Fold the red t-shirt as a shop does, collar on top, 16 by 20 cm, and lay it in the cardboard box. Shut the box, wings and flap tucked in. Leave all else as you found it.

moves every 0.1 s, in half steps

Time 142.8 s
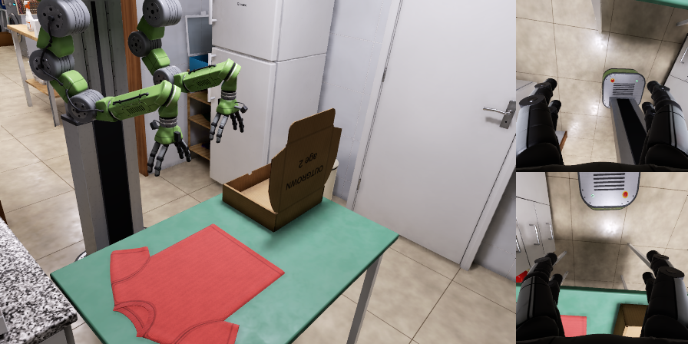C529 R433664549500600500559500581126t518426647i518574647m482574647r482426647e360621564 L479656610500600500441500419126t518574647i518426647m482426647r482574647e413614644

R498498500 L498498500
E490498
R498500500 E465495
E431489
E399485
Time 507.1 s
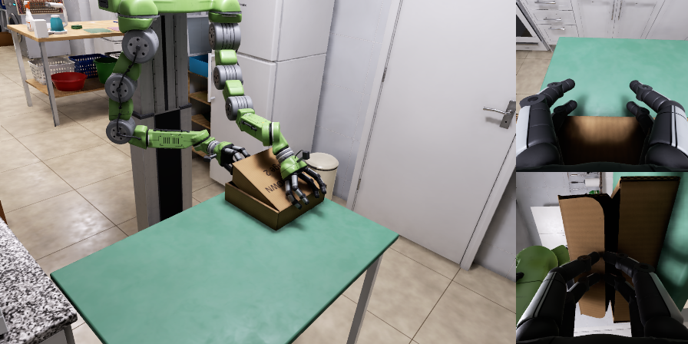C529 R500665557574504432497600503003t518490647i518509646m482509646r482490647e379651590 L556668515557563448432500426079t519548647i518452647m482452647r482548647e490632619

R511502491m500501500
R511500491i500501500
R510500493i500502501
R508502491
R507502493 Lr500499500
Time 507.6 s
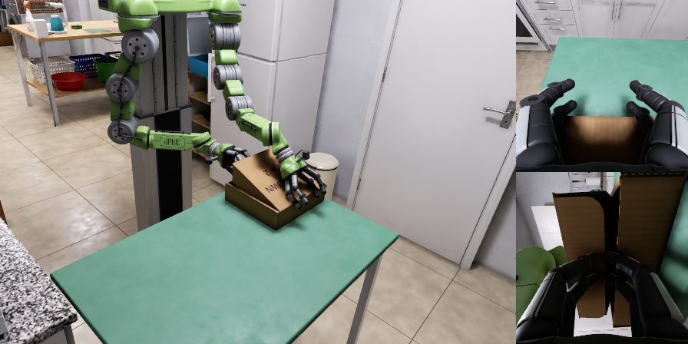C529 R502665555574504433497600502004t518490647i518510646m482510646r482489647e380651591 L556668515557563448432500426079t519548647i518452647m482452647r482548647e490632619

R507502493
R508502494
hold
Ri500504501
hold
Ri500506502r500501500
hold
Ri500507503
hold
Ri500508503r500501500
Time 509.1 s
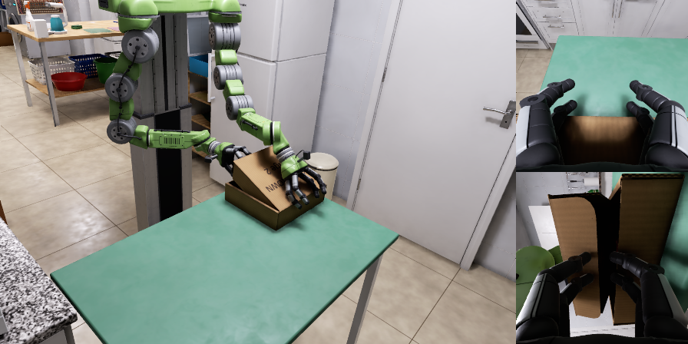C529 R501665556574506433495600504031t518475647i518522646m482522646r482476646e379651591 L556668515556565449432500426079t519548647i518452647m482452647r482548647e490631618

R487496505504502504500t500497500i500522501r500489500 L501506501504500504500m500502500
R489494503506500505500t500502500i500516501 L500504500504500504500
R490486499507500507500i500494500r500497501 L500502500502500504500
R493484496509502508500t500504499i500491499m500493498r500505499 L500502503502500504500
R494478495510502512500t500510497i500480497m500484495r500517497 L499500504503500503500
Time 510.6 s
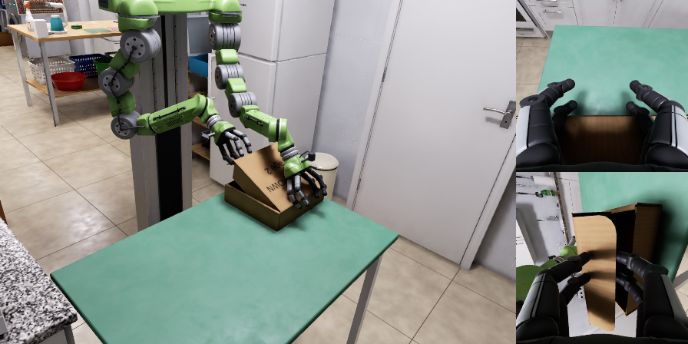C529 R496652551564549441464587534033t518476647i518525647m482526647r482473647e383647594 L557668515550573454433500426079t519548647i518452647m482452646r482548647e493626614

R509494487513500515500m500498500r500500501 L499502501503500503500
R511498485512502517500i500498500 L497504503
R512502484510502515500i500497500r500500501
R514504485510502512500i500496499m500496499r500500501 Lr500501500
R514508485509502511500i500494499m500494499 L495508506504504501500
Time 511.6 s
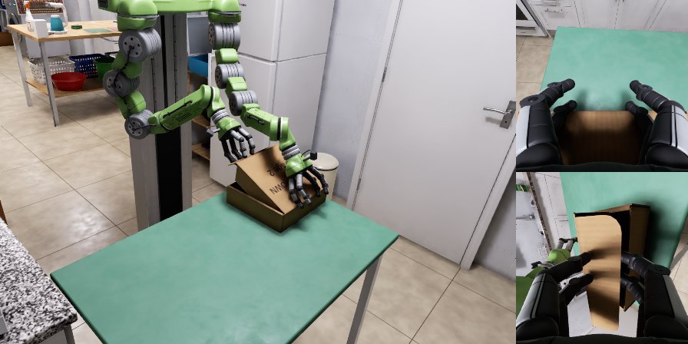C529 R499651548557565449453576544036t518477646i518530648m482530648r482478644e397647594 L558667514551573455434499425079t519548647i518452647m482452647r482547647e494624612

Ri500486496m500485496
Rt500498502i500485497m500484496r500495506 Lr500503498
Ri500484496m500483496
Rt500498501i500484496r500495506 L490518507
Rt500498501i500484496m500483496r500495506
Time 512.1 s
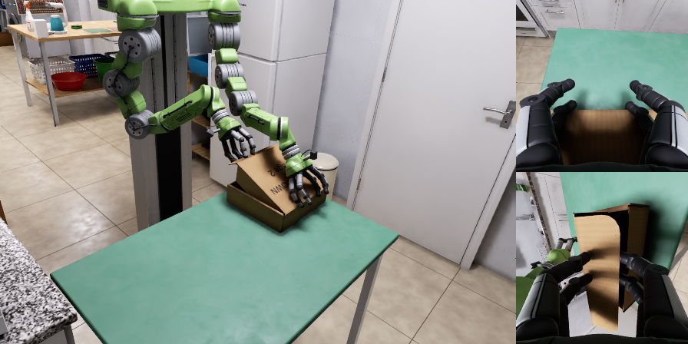C529 R499651548557564450453576544033t518476647i518525647m482526647r482478645e398647594 L558666514551573455434499425079t519548647i518452647m482452647r482547647e494624612

Rm500483495 Lr500504499
Rt500500499i500488497r500490506 Lm500500501
Rt500501499i500496499m500494498 L493518507506504503500
Ri500499500m500499500r500484505 Lr500504500
Ri500503501m500502501r500482505 Lr500504500
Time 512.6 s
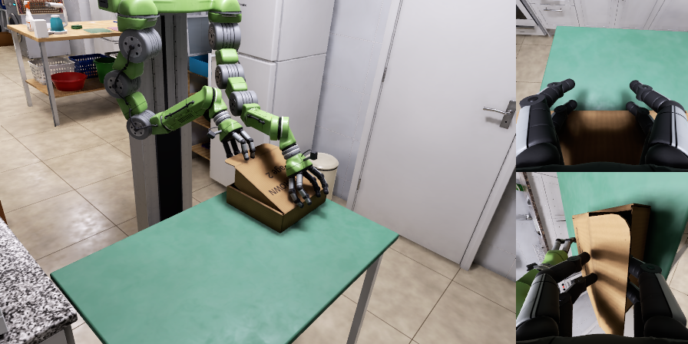C529 R500652547556566450451575545022t518476647i518514644m482514643r482485646e399647594 L558666514550574455434499425080t519548647i518452647m482452647r482547646e494624612

Ri500505501m500504502r500480504
Rt500502500i500504502m500503502 Lm500500499r500504499
R505508494t500497500i500510502m500509502r500472503 L493516505
R501506499497502500500t500491500i500515501m500516501r500464502 L494514503r500504500
R497504500497502497500t500485500i500520501m500524501r500455500 L497510500506504503500
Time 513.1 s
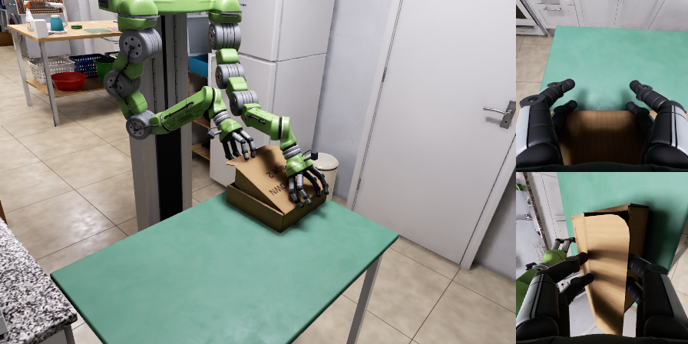C529 R499652548556566450451576544040t518471647i518527646m482527646r482475646e398647594 L558667514549575455433499425079t519548647i518452647m482452647r482547646e494624612

R494502503496502496500t500488500m500519500r500455498 L500508500r500505500
R494504503496504496500i500510500m500510500r500462497 L500506500504504504500
R495500506496504496500t500497500m500502500r500492499 L503500497
R490498510496502496500t500499500r500517501 L504494496501502501500r500501500
R491500513494500495500r500523502 L506492497503500500500r500498500
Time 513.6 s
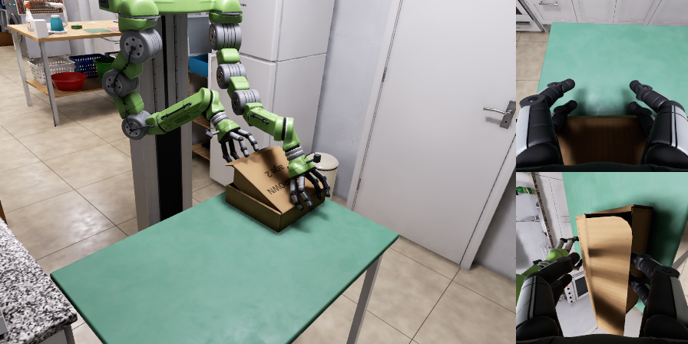C529 R498652549558561447455579542063t518460647i518539646m482540647r482448646e394647595 L559668513546577457432500427079t519548647i518452647m482452647r482552646e496622610

R492502512493500493500r500517501 L504496498503500503500r500496500
R496504507491500492500 L506502497503500503500
R499512507491500492500r500504500 L506508497503500503500
R500514508491500492500 L504508496503500503500
R500512508494500492500 L503512497503500506500
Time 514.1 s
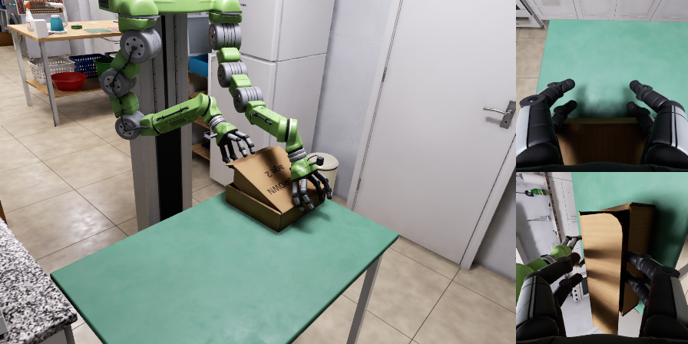C529 R498655551562553442461585536063t518461647i518540646m482540647r482460647e387648595 L560669512544580460432500426079t519548647i518452647m482452647r482548646e498618607

R499512510494500492500 L503508497503500506500
R496508510493500493500 L501506501
R498504511494500495500 L500502503501500501500
R498500511
R496500513499500499500 L497498503
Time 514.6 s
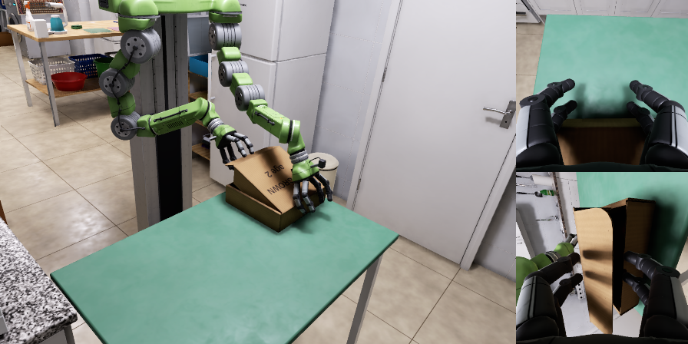C529 R497656553565547440465588532063t518461647i518540646m482540647r482460647e383648594 L561671511543582461432500426079t519548647i518452647m482452647r482548646e500615605

R493498513 L496500504
R492498514 L495498506
R492498514 L495498506
R491500516 L495498506
R492500517 L493498507
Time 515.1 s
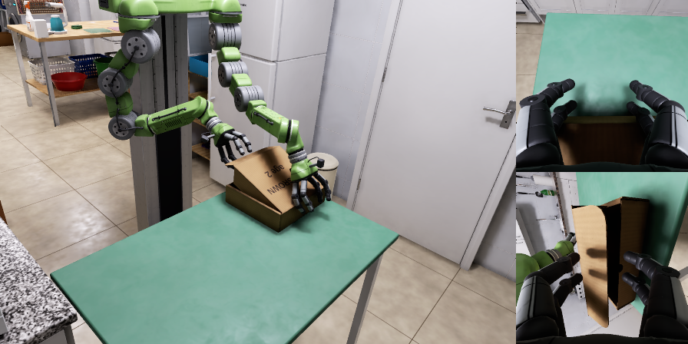C529 R495656556565547440465588532063t518461647i518540646m482540647r482460647e381647593 L560671512543582461432500426079t519548647i518452647m482452647r482548646e499617606

R492498517 L492500509
R492498514 L493500510r500500501
R492498514 L493498510
R492500514 L493500507
R492500512 L493500507r500499500
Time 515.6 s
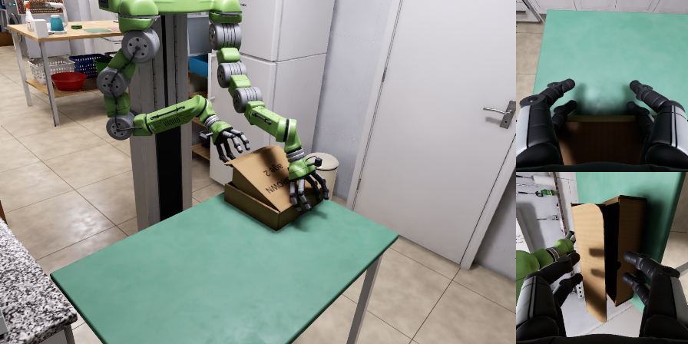C529 R493656559565547440465588532063t518461647i518540646m482540647r482460647e379647591 L558671514542582461433500426080t519548647i518452647m482452647r482548647e497619608

R495498509
hold
Lr500499500
hold
L497498503
R499500501
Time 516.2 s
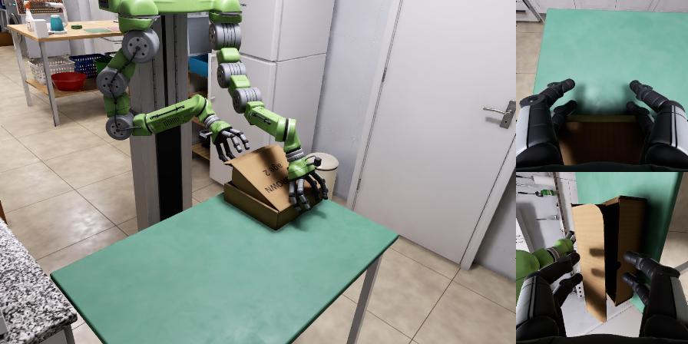C529 R493656560565547440465588532063t518461647i518540646m482540647r482460647e379647590 L557671514542582461432500426080t519548647i518452647m482452646r482548647e497619608

Rt500503500i500497500m500497500r500503500
R499498501501500501500t500509500i500491500m500491500r500509500
R500494503503500503500t500512500i500488500m500488500r500512500
R500492503504500504500t500512500i500488500m500488500r500512500
R500494503504500504500t500512500i500488500m500488500r500512500
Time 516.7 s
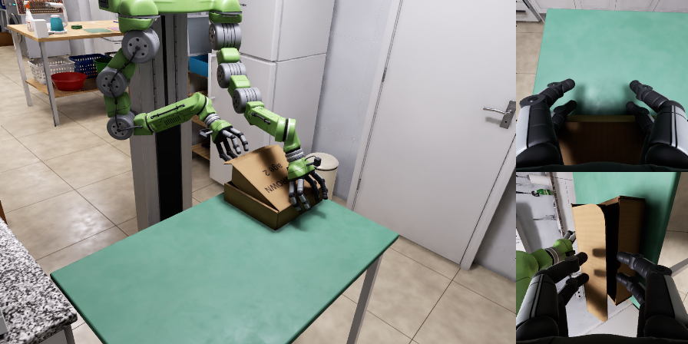C529 R493655560564550441464587534041t518472647i518529646m482530647r482471647e380647591 L557671514542582461432500426080t519548647i518452647m482452646r482548647e497619608

R499494501506500505500t500511500i500488500m500488500r500512500
R497494503505500507500t500503499i500496499m500496499r500504499
R500494503505500507500t500508497i500488496m500488496r500512496
R500494503506500505500t500502500i500497500m500497500r500503500
R499496501507500507500t500505499i500494499m500494499r500506499
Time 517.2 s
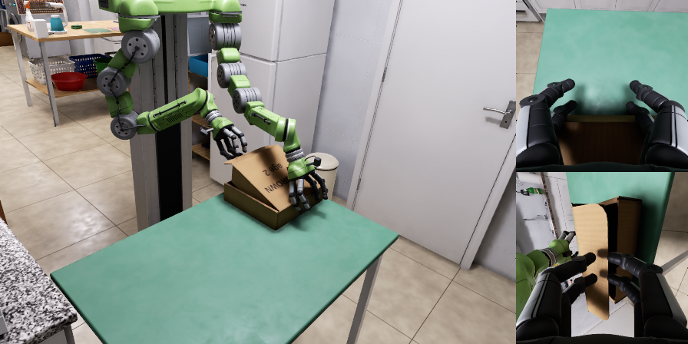C529 R493654560561556444459583538015t518484645i518515644m482516645r482485645e383647592 L557671514542582461432500426080t519548647i518452647m482452646r482548647e497619608

R499496501506500508500t500508497i500489496m500489496r500511496
R500496503506500508500t500500501i500500501m500500501r500500501
R500496503507500507500t500502500i500497500m500496499r500504499
R500496500507500507500t500494503i500508504m500507504r500493504 Lr500500499
R500498500507500510500i500505502m500505502r500495502
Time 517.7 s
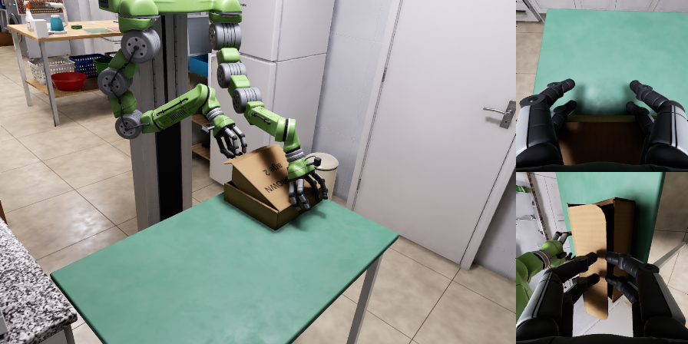C529 R493654560556564448453577544012t518485646i518514646m482514646r482487646e387646593 L557671514542582461432500426080t519548647i518452647m482452646r482547646e497619608

R501498501507500510500
R500498503506500508500t500499500 Lr500501500
R500498500506500505500
R501500499504500504500
R504504498504500504500
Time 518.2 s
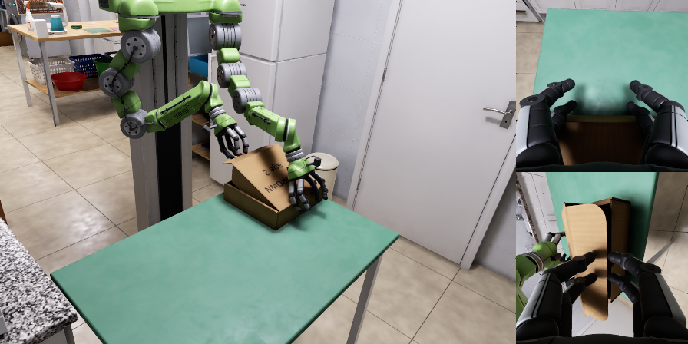C529 R493654560552570452448571548017t518483646i518517647m482517647r482484647e392646593 L557671514542582461432500426080t519548647i518452647m482452646r482548646e497619608

R504506498 Lr500501501
R503506497499500499500
R503508497493500493500
R503508497490500490500
R504508498490500488500r500499500 Lr500499500
